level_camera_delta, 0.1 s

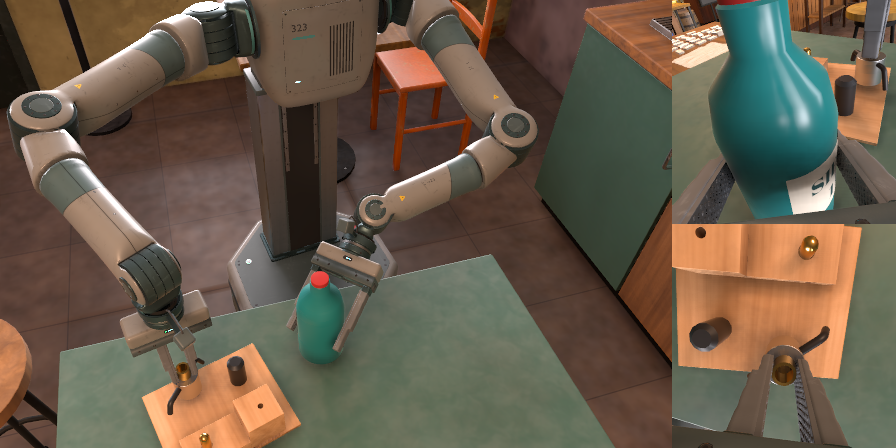R -262 917 547, 0 100 0, -88 0 -47, 23. L -32 929 631, -43 43 -79, -88 0 47, 87. Camera 998, 0 71 70, 100 -1 0

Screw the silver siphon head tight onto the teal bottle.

R501446501500495500494 L500499500500500500491
